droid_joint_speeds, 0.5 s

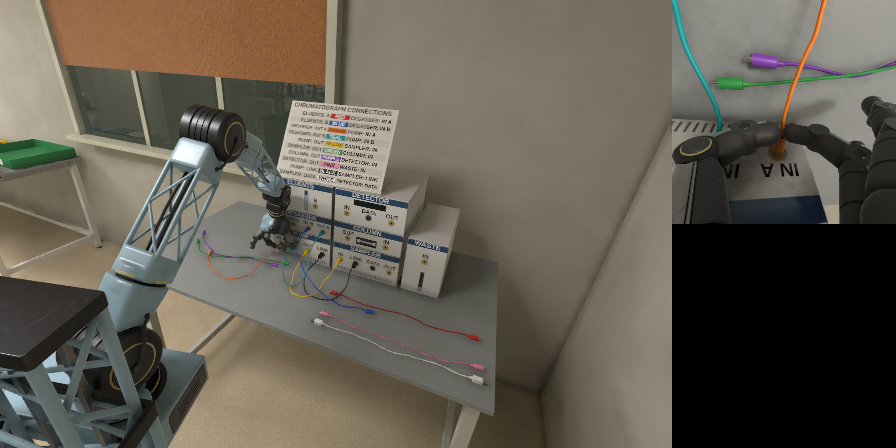R joints 18 38 12 96 2 36 -93, 810 -81 52, 21 12 -97, 12 98 14, 2, tips 0 -16 158, 30 95 176, 0 9 161, -30 95 176. Torso joints 396. Base. Camera -340 -492 774, 88 13 -45, 16 -99 4

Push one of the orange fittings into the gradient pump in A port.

[0.00, 0.01, 0.00, -0.03, 0.00, 0.02, 0.00, 1.00, 0.000, 0.000, 0.000, 0.000, 0.000, 0.000, 0.000, 0.000, 0.000, 0.000, 0.000, 0.000, 0.000, 0.000, 0.000, 0.000]
